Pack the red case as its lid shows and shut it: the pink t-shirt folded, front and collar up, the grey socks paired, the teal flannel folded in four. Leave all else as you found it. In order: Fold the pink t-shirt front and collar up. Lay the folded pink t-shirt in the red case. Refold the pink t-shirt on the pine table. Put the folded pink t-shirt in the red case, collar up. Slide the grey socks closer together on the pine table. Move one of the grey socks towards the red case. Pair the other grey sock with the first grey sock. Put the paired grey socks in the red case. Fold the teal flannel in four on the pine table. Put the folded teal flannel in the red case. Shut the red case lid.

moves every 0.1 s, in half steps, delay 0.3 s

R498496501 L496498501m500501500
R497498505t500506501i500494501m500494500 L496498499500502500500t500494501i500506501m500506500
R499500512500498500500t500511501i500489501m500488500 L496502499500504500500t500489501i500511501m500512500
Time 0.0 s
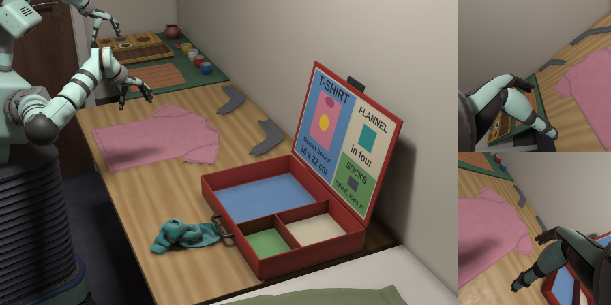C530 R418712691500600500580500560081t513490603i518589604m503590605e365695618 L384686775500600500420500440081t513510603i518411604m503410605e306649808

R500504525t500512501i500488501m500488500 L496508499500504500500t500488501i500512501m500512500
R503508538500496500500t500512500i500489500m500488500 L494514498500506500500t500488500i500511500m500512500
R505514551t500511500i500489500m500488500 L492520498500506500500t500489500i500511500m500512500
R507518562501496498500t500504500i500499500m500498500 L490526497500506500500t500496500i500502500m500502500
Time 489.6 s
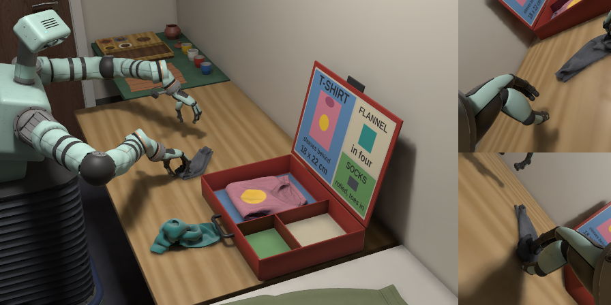C530 R451770678519598510586479547026t513520604i518559605m504559605e406713593 L456752737500600500401500516035t513484605i518437605m504437605e378721790

Rt500499500
hold
Rm500500501
hold
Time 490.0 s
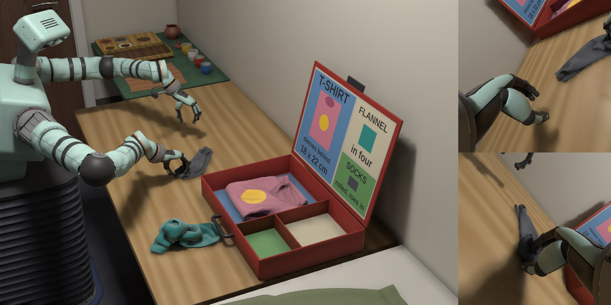C530 R451771678520597511586478547026t513520604i518559605m504559605e406713593 L456752737500600500401500516035t513484605i518437605m504437605e378721790

hold
R499500502501500498500t500501500i500498500m500497500
R501500502503500495500t500504500i500496500m500495500
R501502502504500493500i500496500m500495500
R501502502504500491500t500504500i500496500m500495500
R501500502504500491500t500503500i500496500m500495500
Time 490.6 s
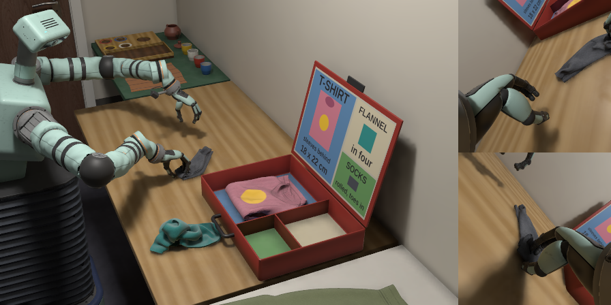C530 R451770679522597512585475546023t513521604i518557605m504557605e406713592 L456752737500600500401500516035t513484605i518437605m504437605e378722790

R503502503505500489500t500503500i500496500m500495500
R501502502508500486500t499503500i500496500m500495500
R501502502511500482500t499503500i500496500m500495500
R501502502508500484500t500503501i500496501m500495500
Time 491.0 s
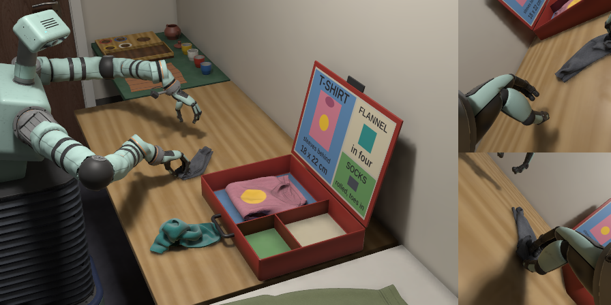C530 R452771679529594516583467545013t513526604i518552605m504551605e405715592 L456752737500600500401500516035t513484605i518437605m504437605e378721790

R499502502508500486500t500503500i500496500m500494499
Rt500504500i500494500m500494500
Rt500505500i500494500m500494500
Rt500505500i500493499m500495499
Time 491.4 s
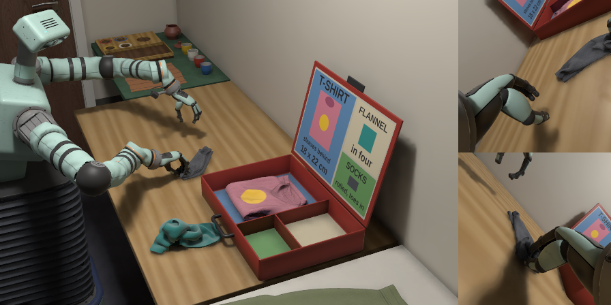C530 R453770680540589522578454543006t513529605i518548606m503546606e403719590 L456752737500600500401500516035t513484605i518437605m504437605e378721790

Rt500507500i500492498m500499499
Rt500510497i499492497m501494497
Rt502525489i498484492m501488494
Rt505536478i496476486m501483491
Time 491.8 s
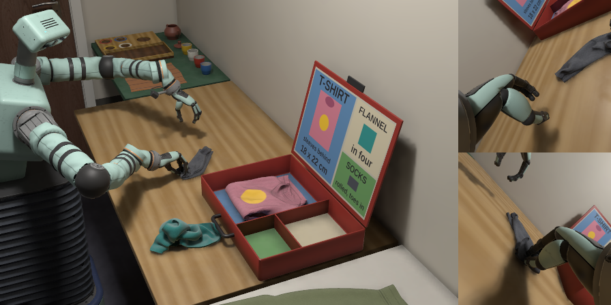C530 R453770680541588523577453543001t513530606i518543606m503545607e403720590 L456752737500600500401500516035t513484605i518437605m504437605e378722790

R500502500t506539475i496473484m502483491
hold
Rt506537476
Rm502484491
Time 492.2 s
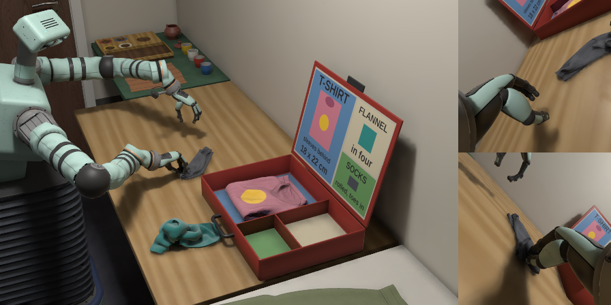C530 R453770680541588523577453543000t512534604i518540605m503541605e403720590 L456752737500600500401500516035t513484605i518437605m504437605e378722790

Ri497481487
Rt507534478
hold
hold
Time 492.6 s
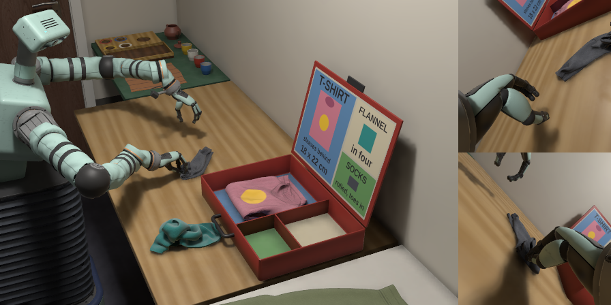C530 R453770680541588523577453543000t511538603i517534603m502542607e403720590 L456752737500600500401500516035t513484605i518437605m504437605e378721790

Rm503482489
hold
R501502502497500503500
R503498503494498509500
R505492505492496514500
R507486506491496518500
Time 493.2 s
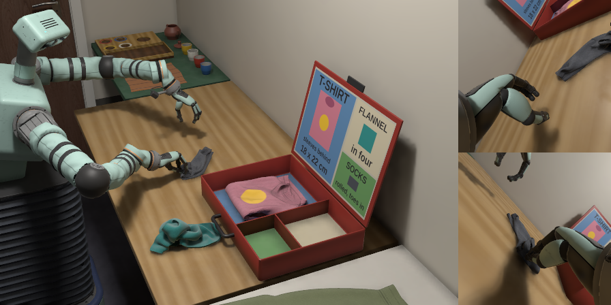C530 R453770680541588522577453543000t511539603i517534603m502543607e403719590 L456752737500600500401500516035t513484605i518437605m504437605e378722790

R507482506489496518500
R504478507489494518500
R502480507489494518500
R502484507492496514500
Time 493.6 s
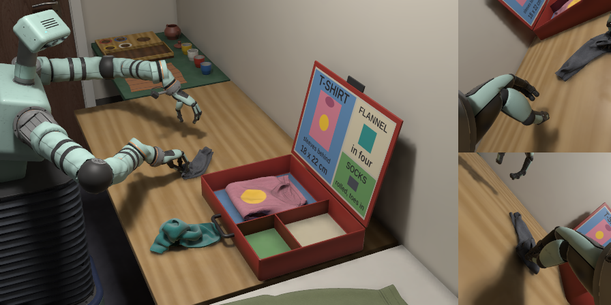C530 R454769680530594517581465548000t511539603i517535603m502543607e405714592 L456752737500600500401500516035t513484605i518437605m504437605e378721790

R501490504496498509500
hold
hold
hold
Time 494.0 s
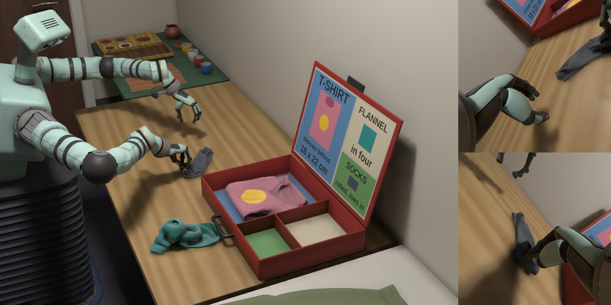C530 R455766682518598512582478552000t510539602i517534603m502543607e407711594 L456752737500600500401500516035t513484605i518437605m504437605e378721790

Rt506526484i498486490m502486491
R498496501498502501500t504505497i500503500m501501497
R498494501497502503500t502482502i501523503m501517498
R498494501497504503500t502473503i501527503m501519498
R500494500t503469503i501521502m501519498
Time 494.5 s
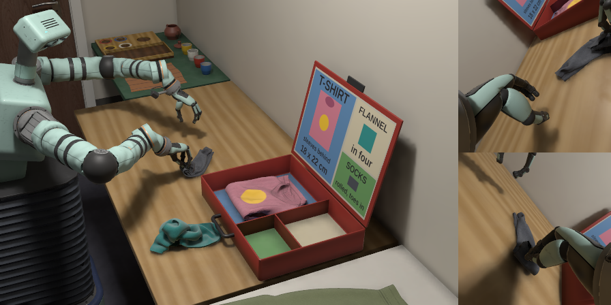C530 R455766682517598511583479552000t511540602i517535603m503544608e408711595 L456752737500600500401500516035t513484605i518437605m504437605e378721790

R499494502499502502500t501484500i500513500m500509499
R498492501499504504500t500495500m500503500
R498492499497504503500
R500492500497502503500t500501500
